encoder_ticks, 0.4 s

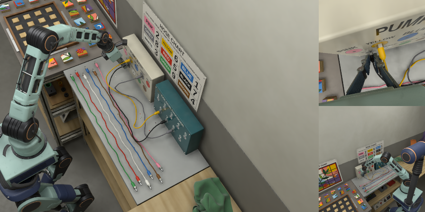R joints -33 39 -14 93 -8 27 36, 636 199 73, 42 -4 -91, -9 -100 1, 14. Torso joints 316. Base. Camera -12 -875 1543, 37 42 -83, 81 -58 6
1672,2491,1894,3110,1957,2356,2455,14,316,0,0,2048

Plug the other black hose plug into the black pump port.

1671,2499,1884,3101,1952,2336,2461,0,316,0,0,2048
